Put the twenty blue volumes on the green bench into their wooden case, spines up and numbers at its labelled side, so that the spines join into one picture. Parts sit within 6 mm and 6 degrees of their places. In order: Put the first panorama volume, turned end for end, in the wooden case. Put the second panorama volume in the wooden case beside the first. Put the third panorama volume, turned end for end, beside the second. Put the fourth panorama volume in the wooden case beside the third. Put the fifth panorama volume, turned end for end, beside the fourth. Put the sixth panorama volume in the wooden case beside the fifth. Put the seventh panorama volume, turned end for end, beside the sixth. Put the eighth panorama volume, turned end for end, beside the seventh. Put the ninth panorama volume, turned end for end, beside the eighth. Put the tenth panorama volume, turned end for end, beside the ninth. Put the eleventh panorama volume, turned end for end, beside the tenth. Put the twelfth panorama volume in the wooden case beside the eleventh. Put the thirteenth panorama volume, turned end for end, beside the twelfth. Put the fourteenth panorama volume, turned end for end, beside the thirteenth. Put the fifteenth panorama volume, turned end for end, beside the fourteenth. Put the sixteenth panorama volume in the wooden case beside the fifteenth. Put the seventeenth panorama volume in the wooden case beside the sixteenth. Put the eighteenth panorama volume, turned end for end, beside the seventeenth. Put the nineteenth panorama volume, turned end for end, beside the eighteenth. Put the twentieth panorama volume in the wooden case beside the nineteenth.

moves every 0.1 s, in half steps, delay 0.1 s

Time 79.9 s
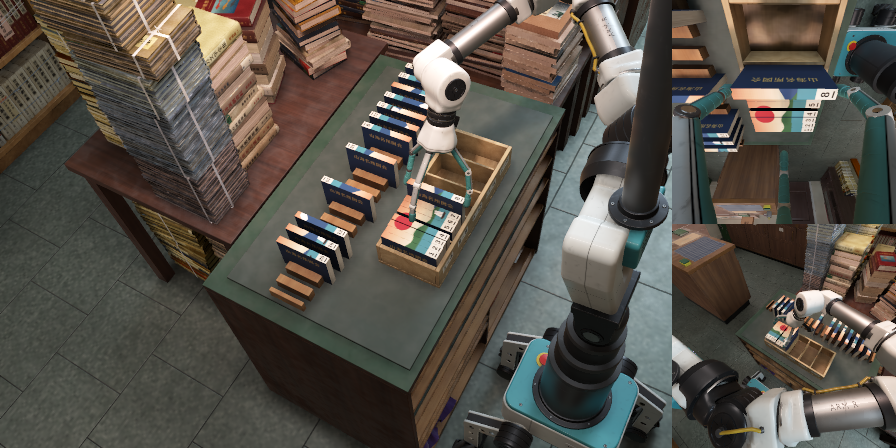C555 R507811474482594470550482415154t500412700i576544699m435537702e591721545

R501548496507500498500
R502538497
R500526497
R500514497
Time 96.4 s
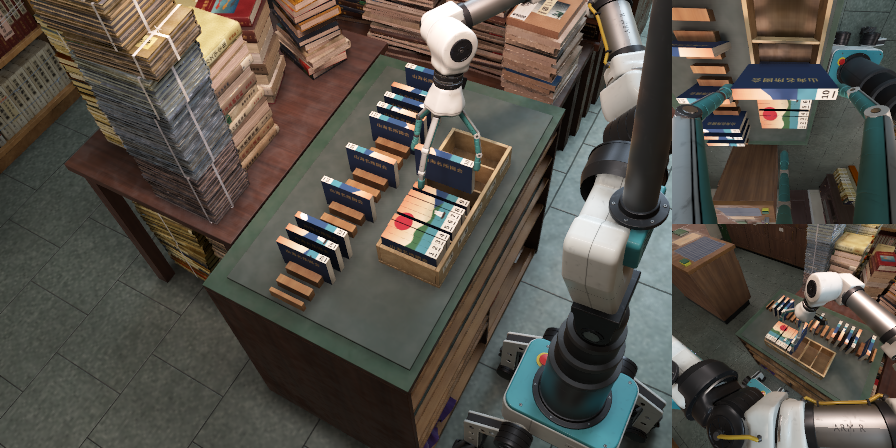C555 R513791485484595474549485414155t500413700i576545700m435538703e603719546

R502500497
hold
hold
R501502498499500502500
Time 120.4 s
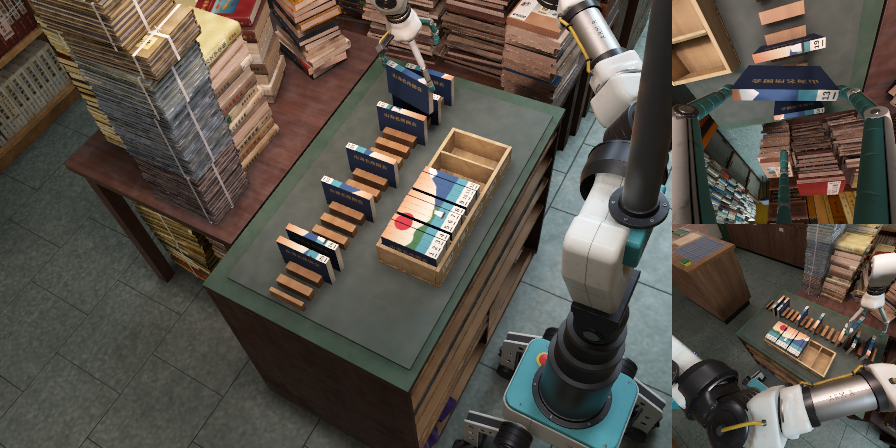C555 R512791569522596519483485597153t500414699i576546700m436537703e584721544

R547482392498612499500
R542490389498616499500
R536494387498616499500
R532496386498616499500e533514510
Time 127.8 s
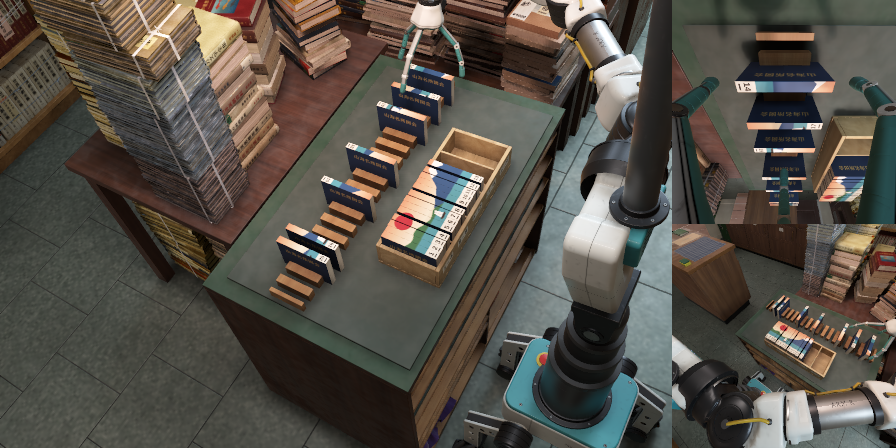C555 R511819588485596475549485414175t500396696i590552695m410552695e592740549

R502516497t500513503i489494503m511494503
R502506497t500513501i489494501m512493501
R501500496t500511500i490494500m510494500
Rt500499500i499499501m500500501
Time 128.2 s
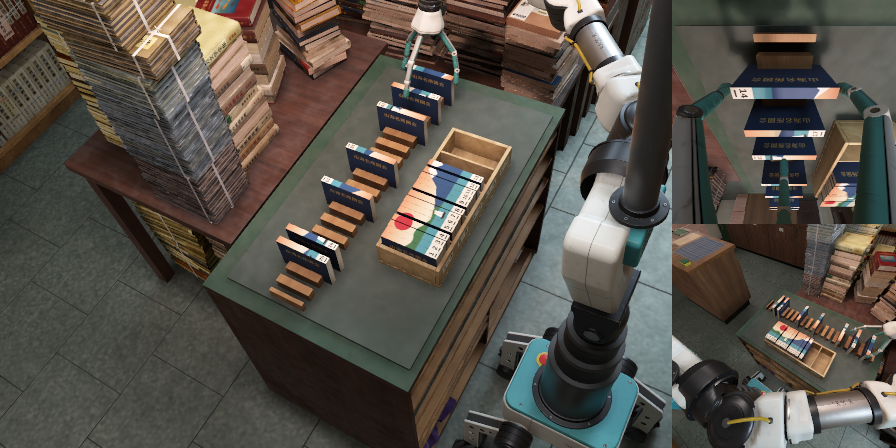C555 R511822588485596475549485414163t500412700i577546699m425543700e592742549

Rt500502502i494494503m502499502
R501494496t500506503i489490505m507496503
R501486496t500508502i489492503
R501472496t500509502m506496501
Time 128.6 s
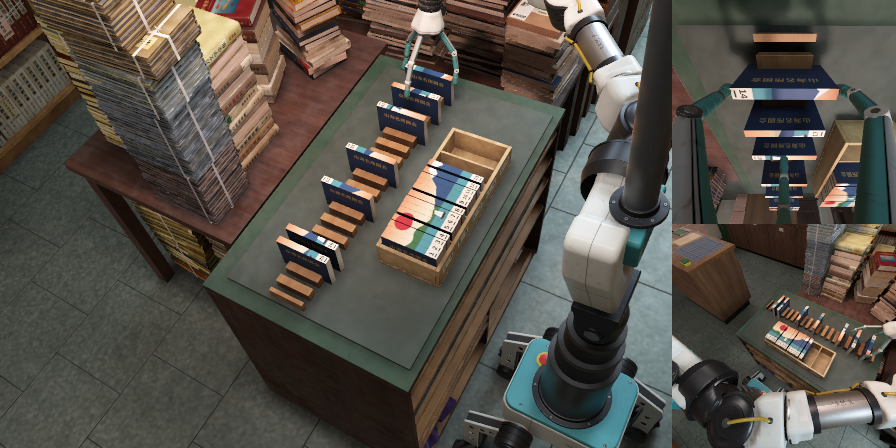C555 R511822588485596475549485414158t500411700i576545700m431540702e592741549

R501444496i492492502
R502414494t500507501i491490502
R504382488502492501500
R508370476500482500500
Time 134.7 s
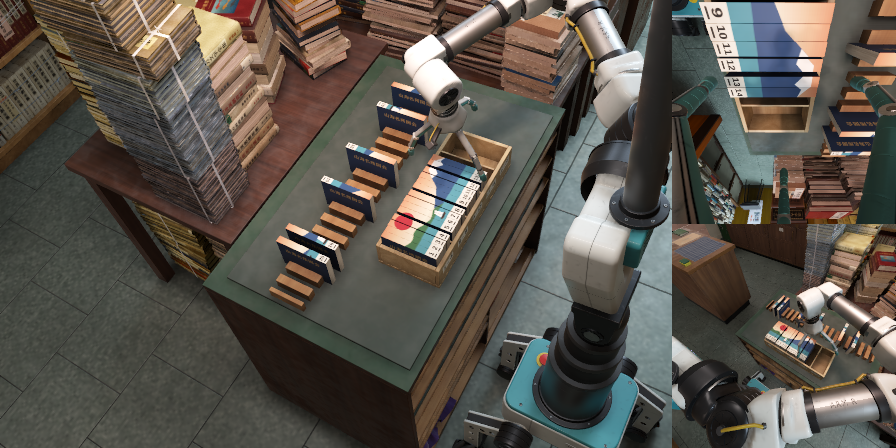C555 R523812516515596525451486586175t500390692i595555691m406554692e582725544

R357498480e381494455
R355498480
R353496481
R356498481
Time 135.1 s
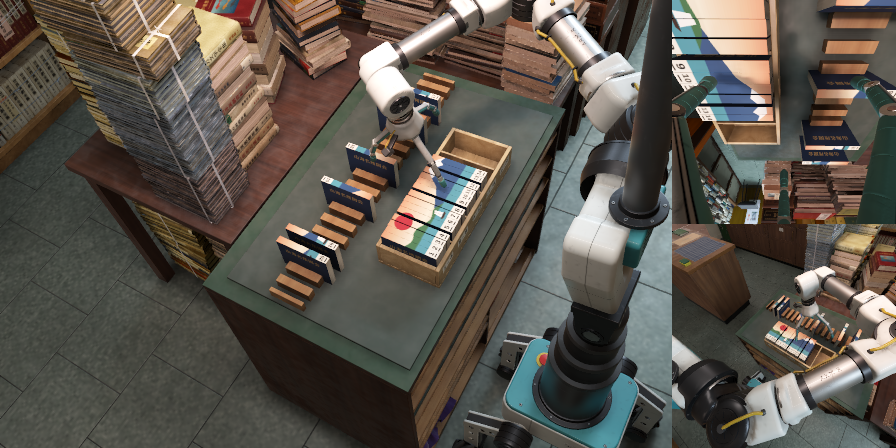C555 R498812513516596525451486586175t500390691i595555691m406555691e560724535

R359498481
R371502482
R391506485
R423516489
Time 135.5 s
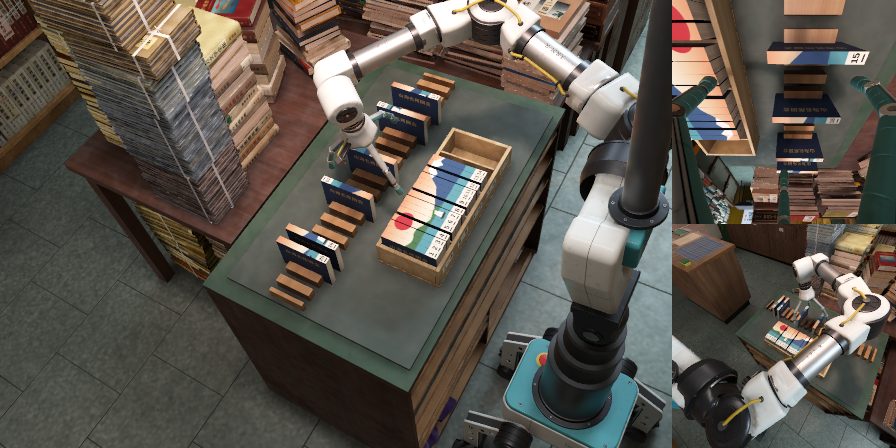C555 R476812511516596524451486586175t500390691i595555691m406555691e545727526

R452522494
R477522497
R491516498
R500508497
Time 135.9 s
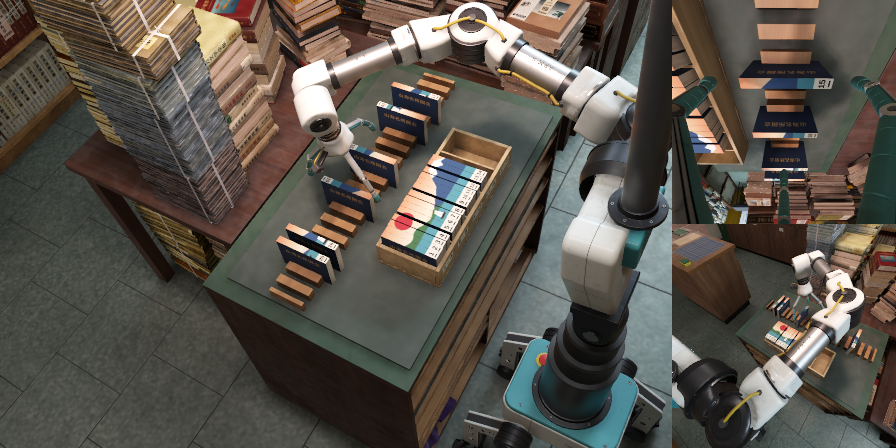C555 R464816510516596525451486586175t500390691i595555691m406555691e537731519

hold
hold
R501498498500502500500
hold
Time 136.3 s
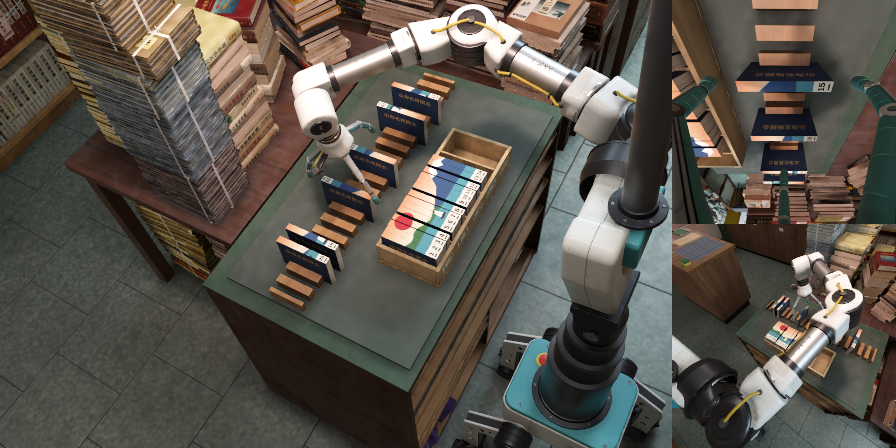C555 R464817510515596525451485586175t500390691i595555691m406555691e537731519

hold
R501508496t500503502i498499502m502499502
R501518496t500508505i493496505m507496505
R501528498t500512507i489494507m510494507
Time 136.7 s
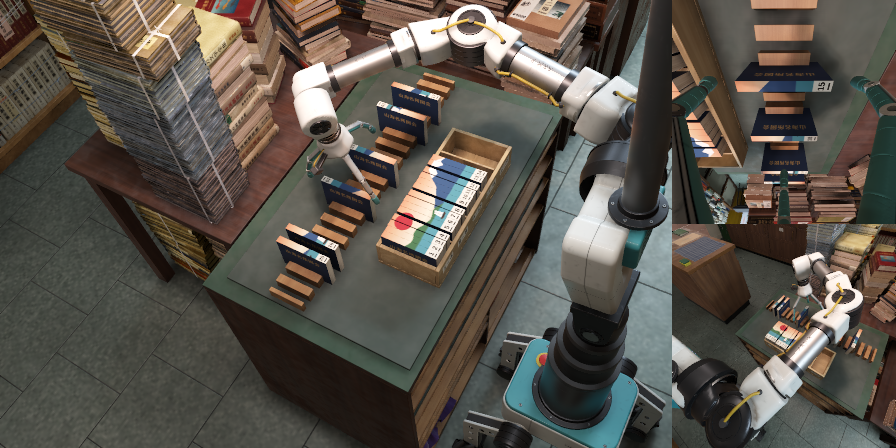C555 R464818510516596525451486586175t500392692i594554692m406554692e537732519

R501528498t500511506i489494506m510494506
R501520498t500510503i491494503m509494503
Rt500510501i492495501m509495501
Rt500512500i490494500m510494500
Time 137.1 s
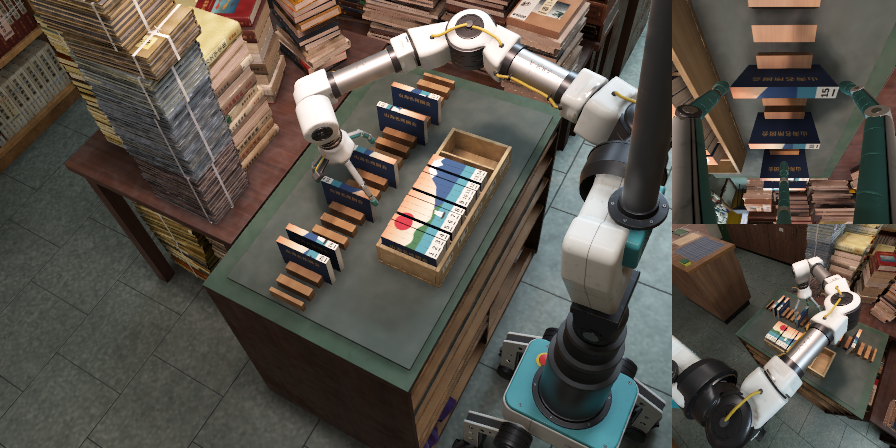C555 R464822510516596525451486586175t500405699i582547699m418547699e536734519

Rt500506501i498499501m502499501
Rt500503502i493495503m504498502
R501494498t500505503i487490505m509495504
R501486498
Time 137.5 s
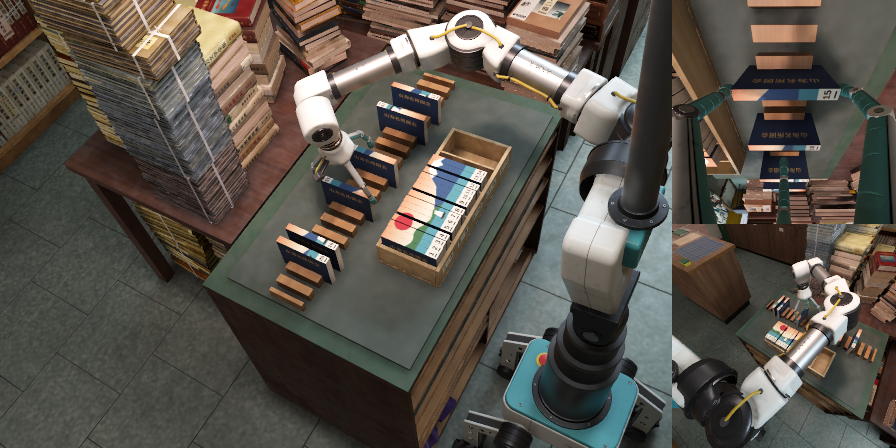C555 R464823510516596525451486586162t500412700i577546700m426543701e536734519

R501472498t500509502i489491503m507496502
R501444496m503498500
R502414497i491491502
R510386497500508500500i491489502
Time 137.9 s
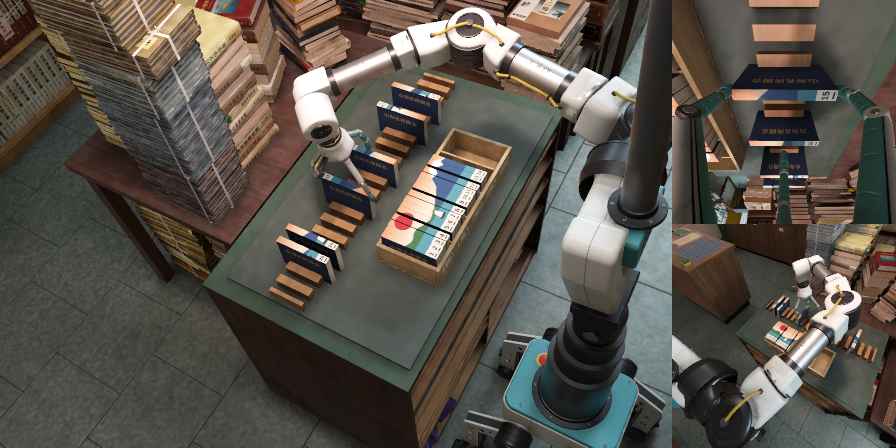C555 R464817510516596525451486586153t500413700i574546700m436537703e537730519

R520370497500520500500
R542378494500542500500e527442508
R565398494500562500500i491488503e534452518
R586432493500586500500e545470534
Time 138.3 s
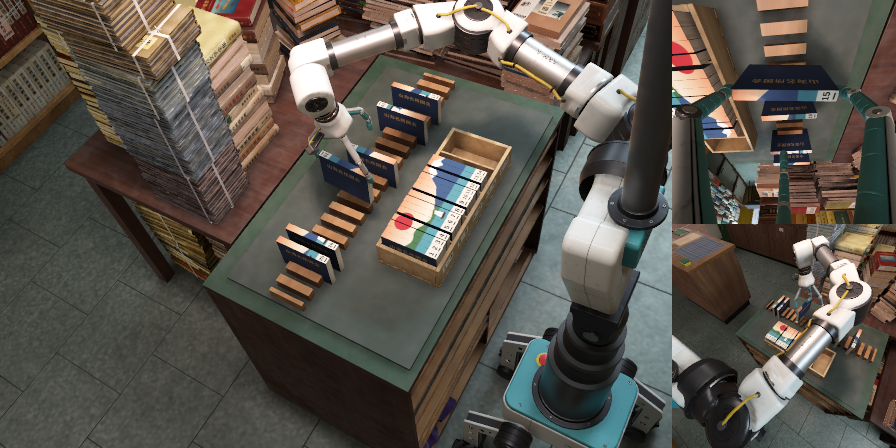C555 R469796509519596522465485593153t500413700i575546700m436537703e542720520

R598458489500602500500
R602482487500612497500
R599492485500614497500
R595496484498616499500i491487503
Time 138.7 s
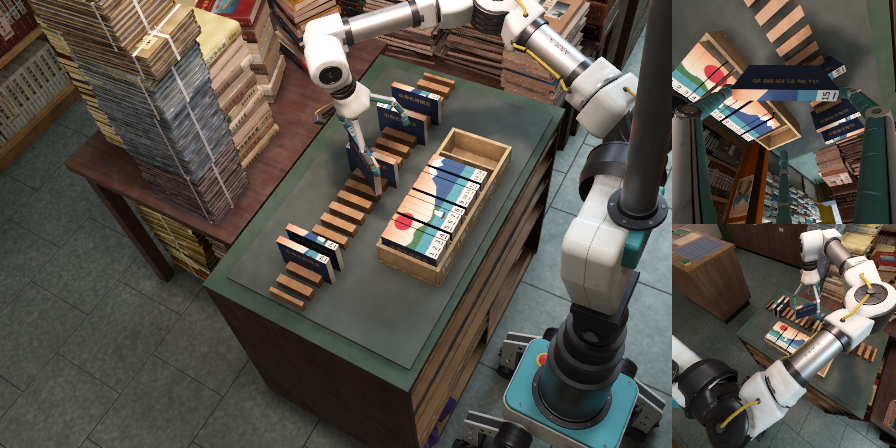C555 R486789507528596507525485596153t500413700i575546700m436537703e553719529

R589496482500616500500
R585496484498616499500
R579496485498616499500
R574496488498616499500e617502544
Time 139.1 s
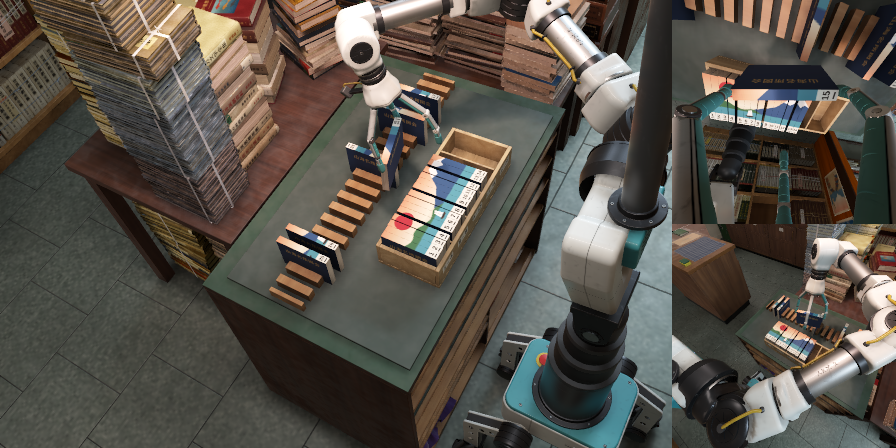C555 R502789503526596487582486556154t500412700i575545700m436537703e571722540

R572496492498616499500
R566496495498614499500
R564498501498614499500
R561496506498614499500
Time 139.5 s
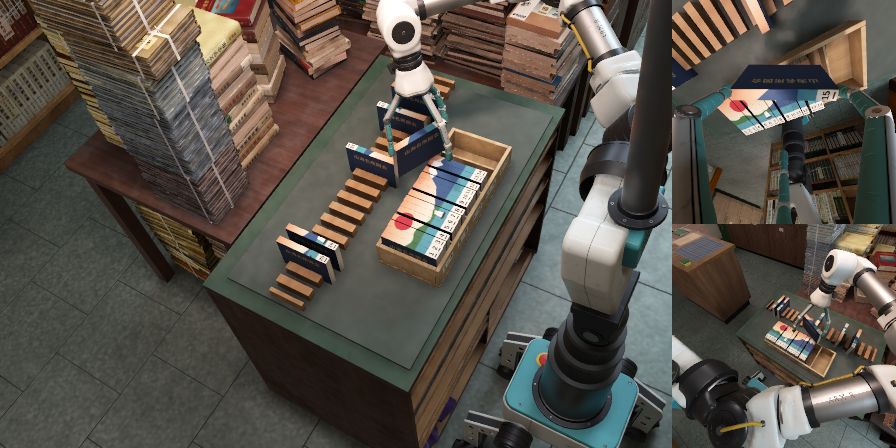C555 R513789501511595472598486489154t500412700i575545700m436537703e594723546

R560496510498614499500t499508502i492487503e636520510
R555496514498604499500
R549500515498592499500
R536506512500568497500
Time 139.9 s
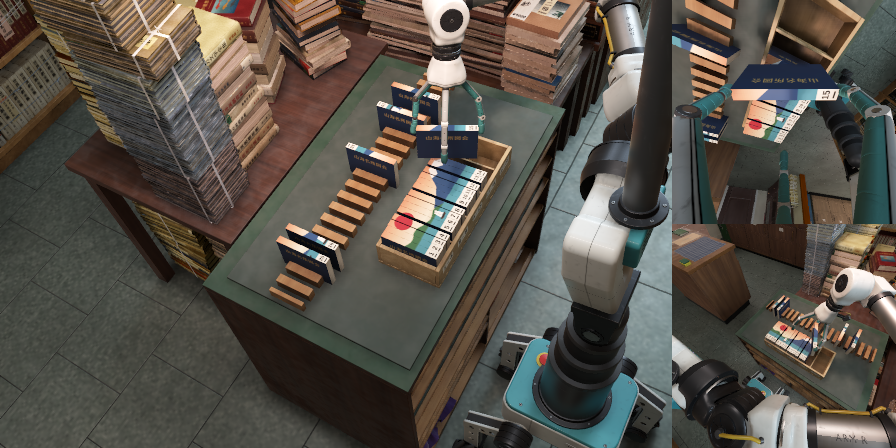C555 R522789503491595470570485430154t500412700i577544700m436537703e617727547

R524512508501544498500
R510512503501522498500
R504510498
hold
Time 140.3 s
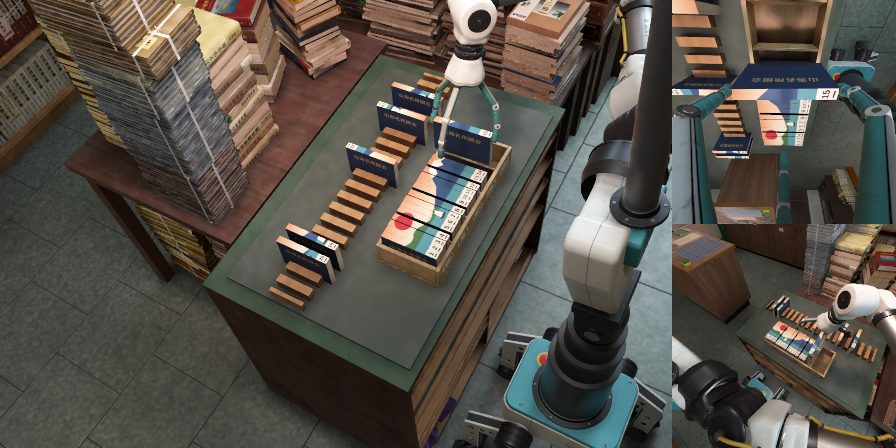C555 R526792505484595474549485414154t500412700i577544700m436537703e623729547

hold
hold
R502502497499500502500i489488503
R503512500498502503500
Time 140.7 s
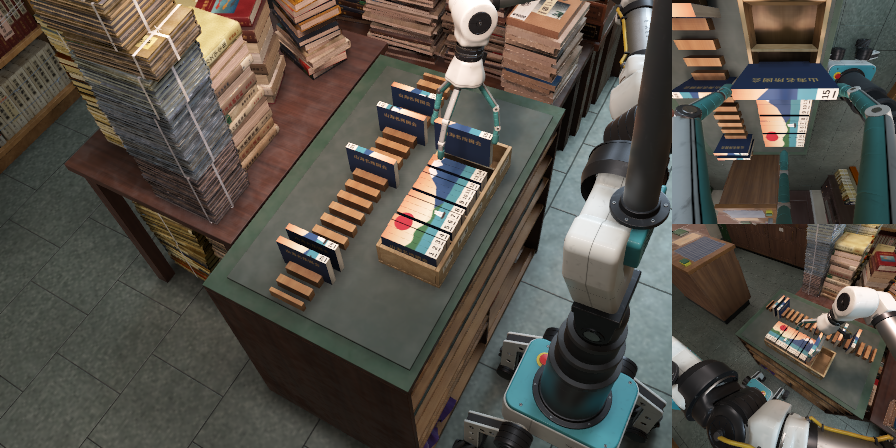C555 R526792505484595473549484414154t500412700i577544700m436537703e623730547

R504524498
R502534497
R499542494
R499548494500500500500
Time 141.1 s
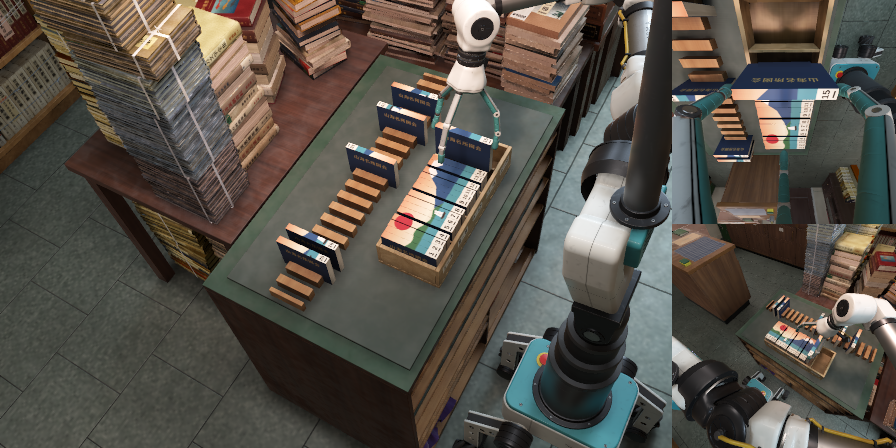C555 R526798505483595472549484414154t500412700i577544700m436537703e625732547

R499552494
R499556494499500502500e509516502
R499558494498500503500e510514500
R499558494
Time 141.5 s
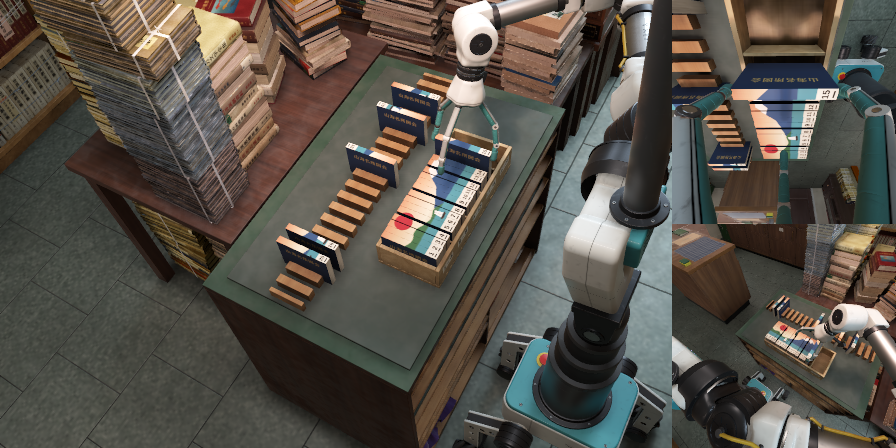C555 R526809505482594471549483414154t500412700i577544700m436537703e625735547

R499554494496500502500
R498548496
R500536497
R500522497
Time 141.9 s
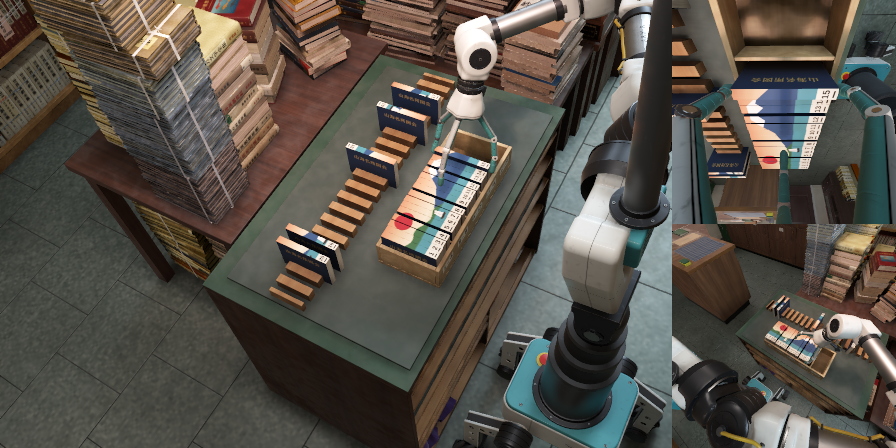C555 R526818504481593469549482415154t500412700i577544700m436537703e625737548

R501510496
hold
hold
R501502498t500506501i492491503
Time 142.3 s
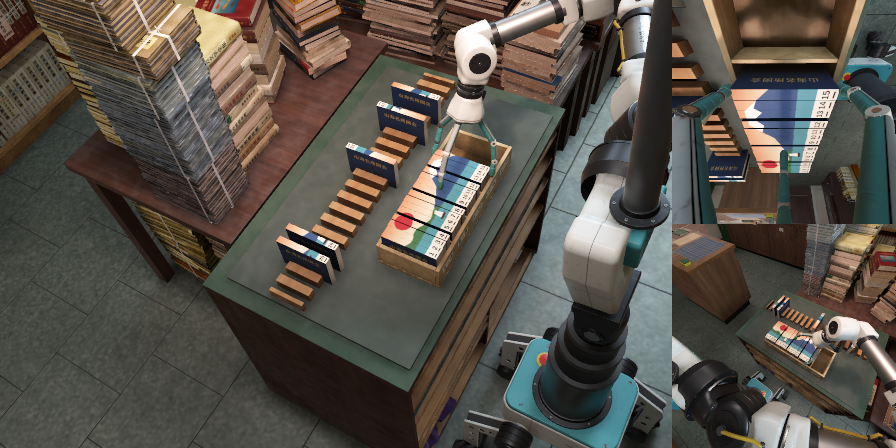C555 R525819504481593470549482415154t500412700i576545700m436537703e624738548

Rt500502500i497497501
Rt500499500i501500500
Ri502500500m499501500
R500494497t500498500i502500500m498501500
R501484496t500498500i502500500m497502500
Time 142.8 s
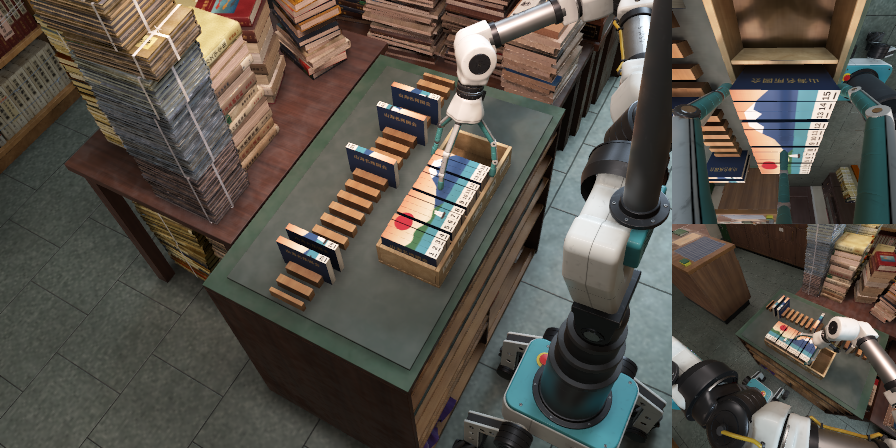C555 R525820504481593470549482415158t500410700i578546699m435538703e624738548

R496464495t500494500i504502500m492505500
R487450490t500489497i509505497m483510496
R466452479t500485493i512507494m479512492
R440464467t500487492i512507493m480511490
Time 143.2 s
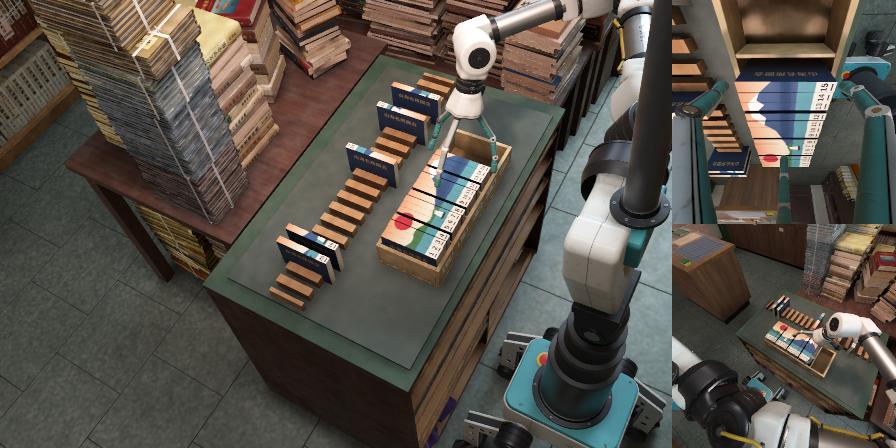C555 R523813503481593470549482415175t500398696i587551696m418547699e622736548

R409482451503500500500i508504495m487507492e392462506
R386492438e362460500
R370496429504500498500e344462487
R364500427m499501499e341474477
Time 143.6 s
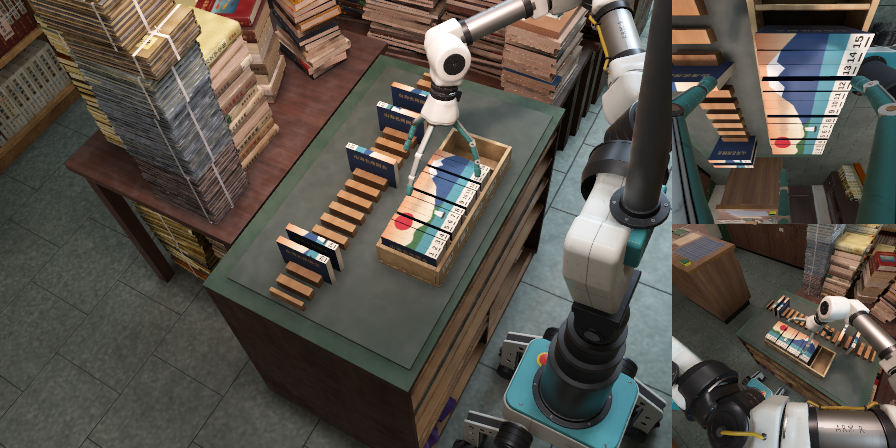C555 R508811496482594471549483414175t500390691i595555692m406554692e606730549

R363498426503500500500e343482466
R363498426e354488457
R363498426502500501500
R364498427503500500500
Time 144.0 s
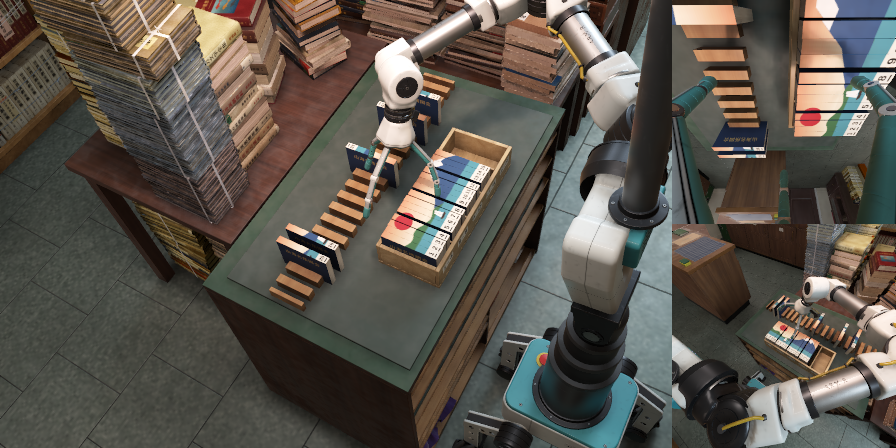C555 R480811482483595472549483414175t500390691i595555692m405555691e570725540

R364500427
R364498427504500501500
R363498426
R366498428504500501500
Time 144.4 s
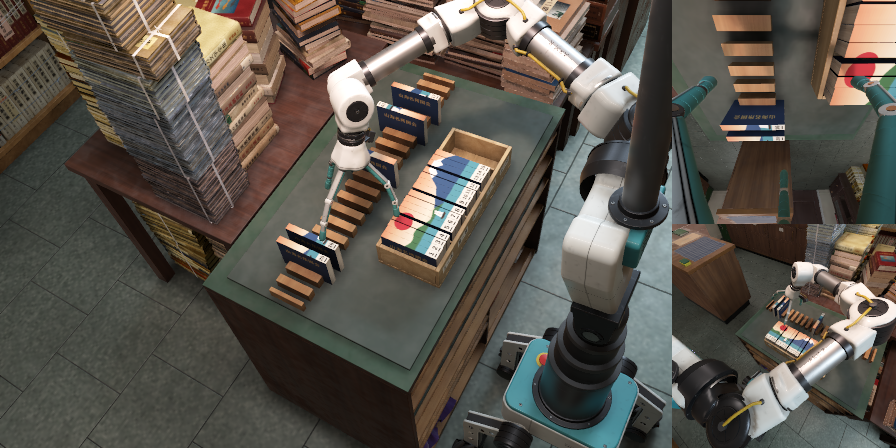C555 R455811469485595473549484414175t500390691i595555692m405555691e546727526

R377502434
R394506442
R423514456
R451522472
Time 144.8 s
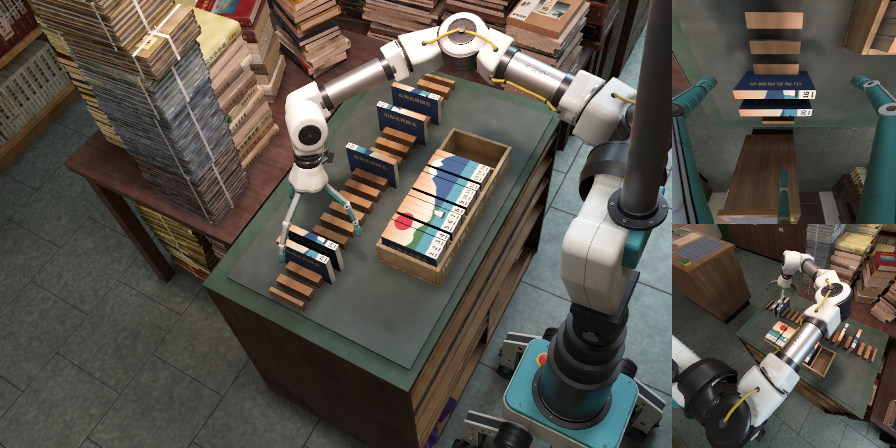C555 R435813459486596475549485414175t500390691i595555692m405555691e529732509

R477524487502500501500
R491518496
hold
R501502498
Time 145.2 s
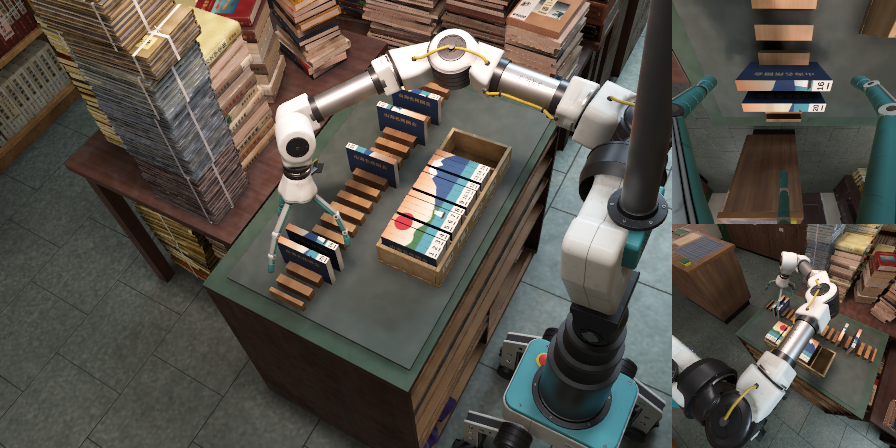C555 R432817458485596475549485414175t500390691i595555692m405555691e526734506

hold
hold
hold
R501508496t500502502i496498503m502499502
R501518496t500508505i492495506m507496505
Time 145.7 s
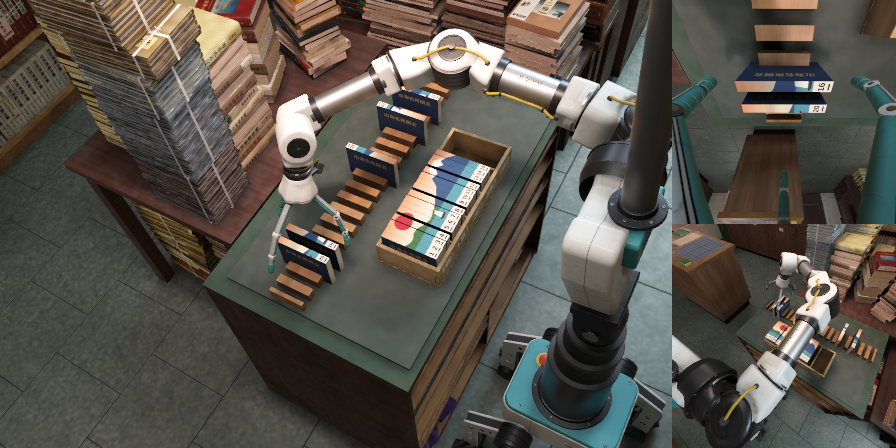C555 R432817458485596475549485414175t500390691i595555692m405555691e526735506

R501528496t500512507i488494507m510494507
R501528498t500512506i488494505m510494506
R501520498t500510504i490494503m509495504
Rt500509501i492495501m508495502
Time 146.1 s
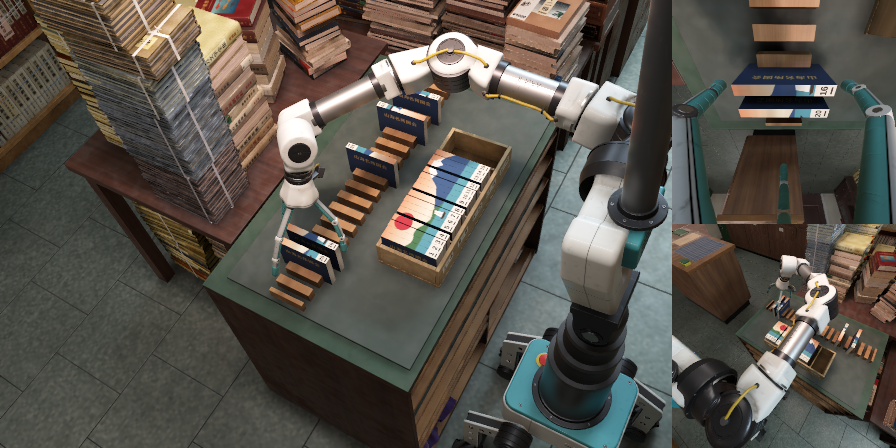C555 R432822458485596475549485414175t500404699i582548699m416549698e526737506

Rt500512500i490494500m509495501
Rt500512500i496498500m511494500
Rt500502501i496496502m503499501
Rt500503503i489490505m505497503
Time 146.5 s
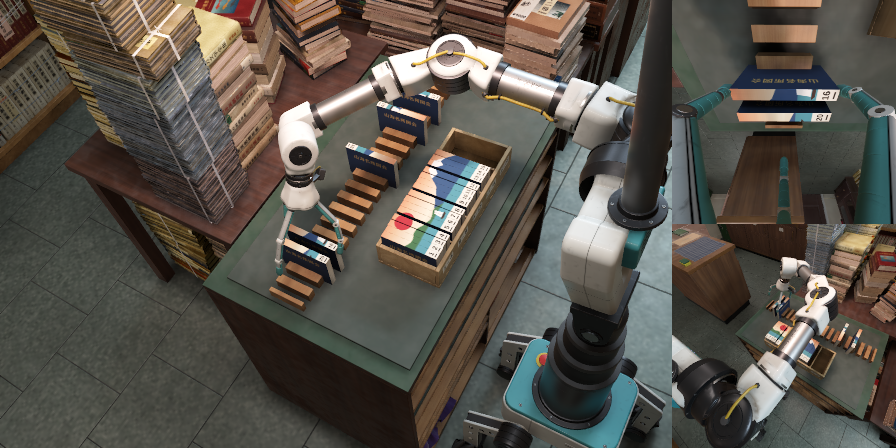C555 R432823458485596475549485414159t500414699i577547698m429541700e526738506

R502486497t500504503i485488505m505497503
R500472497t500510502i486489503m509495502
R500442497t500511502i489491502e504468498
R502412497i490490502
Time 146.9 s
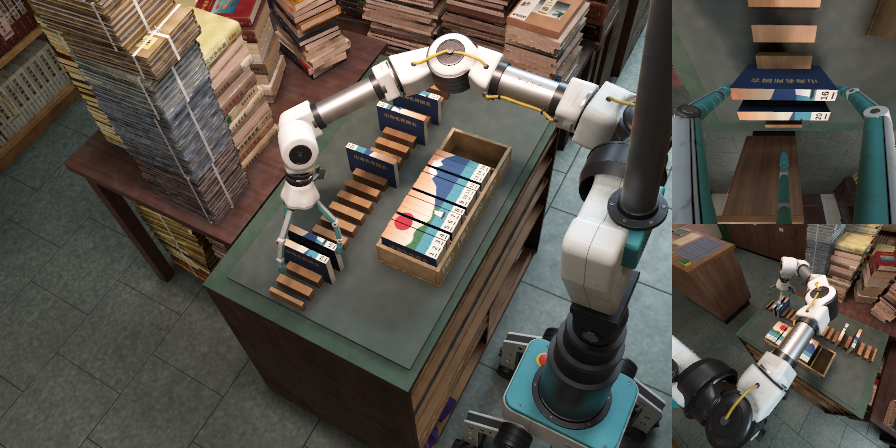C555 R432820458485596475549485414154t500412700i574546700m435538703e526735506

R512382501i490488503
R526370509
R552380524500502500500
R580402540
